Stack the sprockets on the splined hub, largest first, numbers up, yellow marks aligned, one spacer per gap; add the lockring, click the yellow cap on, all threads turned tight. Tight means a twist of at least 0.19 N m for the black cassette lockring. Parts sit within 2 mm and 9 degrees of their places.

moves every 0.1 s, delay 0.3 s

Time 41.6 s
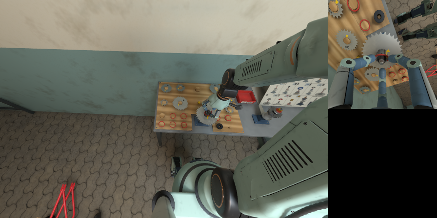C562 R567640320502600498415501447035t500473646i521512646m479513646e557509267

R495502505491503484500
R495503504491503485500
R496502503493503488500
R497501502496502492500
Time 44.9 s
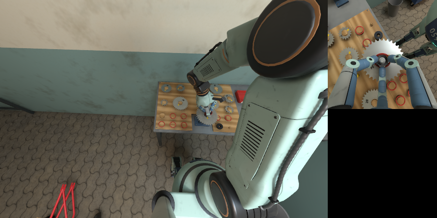C562 R565644321543586473417526451027t500480647i519511647m481511647e548520287

R500493500
R501493500
R501493500
hold
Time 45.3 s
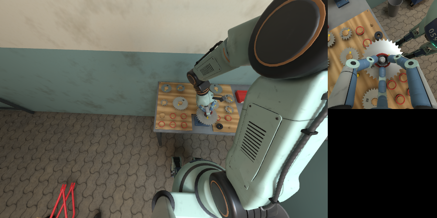C562 R565643321543586473417527452027t500480647i519511647m481511647e548520286

hold
R500500500501500502500
R501500499503501504500
R502499498505502507500
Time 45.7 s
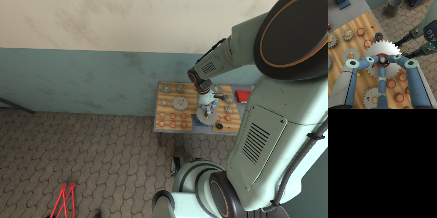C562 R565641321543586473417526451027t500480646i519511647m481511647e548519284

R503500498507502510500
R503500498508502513500
R503500497509502514500
R503500497509502514500
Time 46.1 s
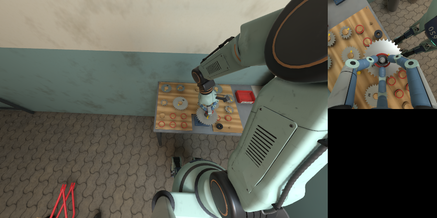C562 R565641321536591477414522454027t500479646i519511647m481511647e550517281

R503500498509501513500
R504500498509501513500
R503500498508502512500
R502500498506502509500
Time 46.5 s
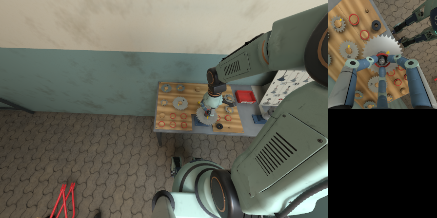C562 R566641320516598489409510459027t500479646i519511647m481511647e555512273

R502500499503501505500
R501501500502500503500
R500501500501500501500
R500500500
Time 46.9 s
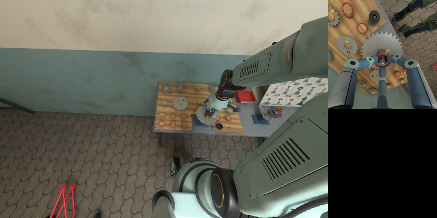C562 R567641320500600499408500461027t500479646i519511647m481511647e558510268

hold
hold
R500502500
R500503500
R500503500
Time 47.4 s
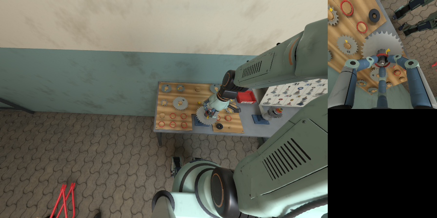C562 R567641320499600500408499462027t500479646i519511647m481511647e558510267

R500503500
hold
Rt500505498i493496497m507496497
Rt500505498i493495497m504498498
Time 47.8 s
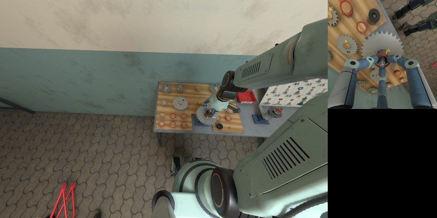C562 R567642320499600500408499462027t500479646i519511647m481511647e558510268

hold
hold
Rt500502499i496497497m498501500
Rt500495500i502500499m491505502
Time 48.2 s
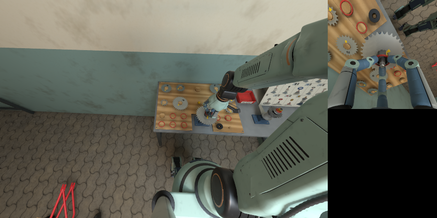C562 R567642320499600500408499462021t500480646i518511647m488507644e558510268

Rt500491501i507503500m487507503
Rt500490501i508504500
Rt500492501m493504501
Rt500497500i503502500
hold
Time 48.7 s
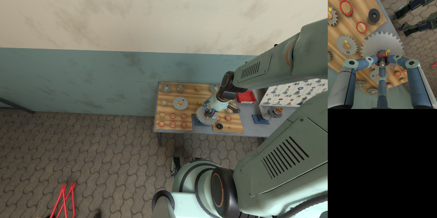C562 R567643320499600500408499462029t500477646i520512646m481511646e558510268

Rt500501500
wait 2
R500496500t500502499i498499499m503499499
R499494500499500500500t500505498i494496498m507496498
R499495500498502498500t500502500i499499500m502499500
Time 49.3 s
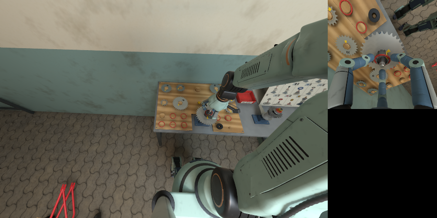C562 R567643320499600500408499462043t500470647i526515646m474514647e558510268

R499498501496503495500t500504499i496497499m504497499
R498499502494504493500t500497501i502501501m498501501
R497499504492505491500t500502500i497498500m503498500
R497499505492506490500t500499501i501501501m498502501
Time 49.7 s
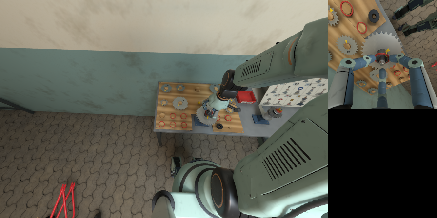C562 R567641320500600499407500463035t500474645i522513645m479512645e558510267

R498500504492506490500
R498500503494504492500
R498500502496503494500t500499500
R499500501498502497500m499500500
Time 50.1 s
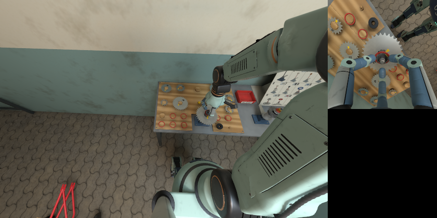C562 R566640321512599488405508469034t500474646i522512646m479512646e556512272

R500500500498501499500
R500500500
R500500500500500500500
R500500500
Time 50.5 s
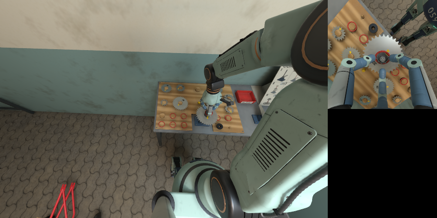C562 R565640322520596481405515473037t500473646i523513646m477514646e554514277

hold
R500501500
R500504499
R501507497
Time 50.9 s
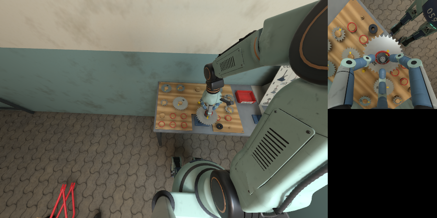C562 R565640322520596480405515473038t500473646i523513646m477513646e554514277

R502509497
R502508498
R501505499501500499500
hold
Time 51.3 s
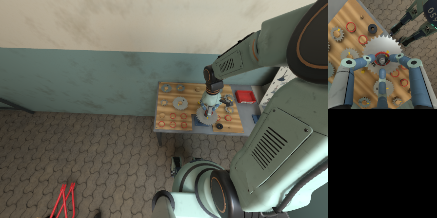C562 R566642321520596480405515473038t500473646i523513646m477513646e554515278

R500500500500500500500
Rt500505500i496498500m505497500
Rt500503500i499500500m501499500
Rt500504499i495497498m506497498
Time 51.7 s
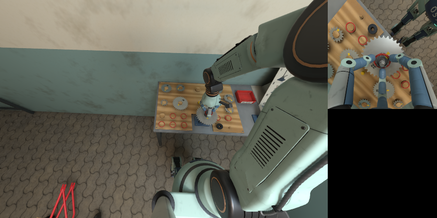C562 R566644321521596481405516473038t500473646i523513646m477513646e554515279

Rt500504498i493496497m507496497
Rt500505498
hold
hold
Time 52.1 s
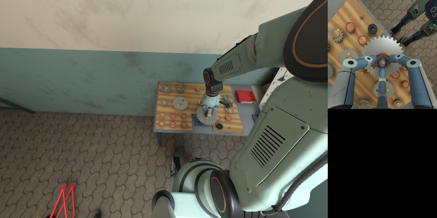C562 R566644321521596480405515473031t500476646i520512646m480512646e554515279

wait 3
R500499500
R500498500
R500497501
R500496501
R500496500
